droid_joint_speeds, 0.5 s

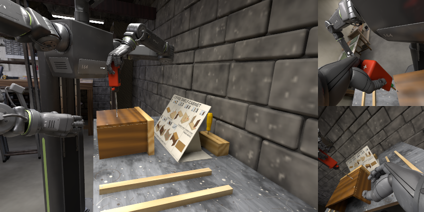R joints -51 108 -12 105 21 62 111, 283 -280 248, -47 85 -22, 88 45 -13, 30, tips 12 18 104, 18 61 105, 3 61 106, -10 62 102, -23 63 92. L joints 87 28 -75 131 105 -67 -8, 270 -31 400, -3 5 -100, 36 93 3, 31, tips 34 -19 103, 16 -67 105, 4 -58 104, -9 -36 47, -18 -35 42. Torso joints 841. Base. Camera 740 -671 406, -37 91 -19, 92 39 5

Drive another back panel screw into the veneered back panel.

[0.00, 0.00, 0.00, 0.01, 0.00, -0.01, 0.00, 0.63, 0.000, 0.000, 0.000, 0.000, 0.000, 0.000, 0.000, 0.000, 0.000, 0.000, 0.000, 0.000, 0.000, 0.000, 0.000, -0.02, -0.21, -0.06, -0.04, -0.05, 0.02, 0.00, 0.80, 0.000, 0.000, 0.000, 0.000, 0.000, 0.000, 0.000, 0.000, 0.000, 0.000, 0.000, 0.000, 0.000, 0.000, 0.000, 0.000, 0.000, 0.000, 0.000]
